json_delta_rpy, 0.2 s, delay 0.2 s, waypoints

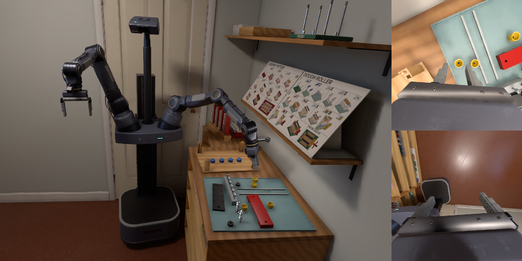R 364 -399 349, 0 0 -100, 0 -100 0, 110. L 647 530 108, 22 25 -94, 77 -64 0, 42. Base. Camera 1682 -182 772, -88 29 -37, 29 96 7

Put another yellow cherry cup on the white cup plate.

{"right": {"position": {"x": -0.9, "y": -0.1, "z": 0.2}}, "left": {"position": {"x": 13.1, "y": 3.0, "z": -34.5}, "rotation": {"roll": -0.1, "pitch": 0.3, "yaw": 0.3}}, "base": {"forward": 0.3, "left": -0.2, "turn_left": 0.0}}
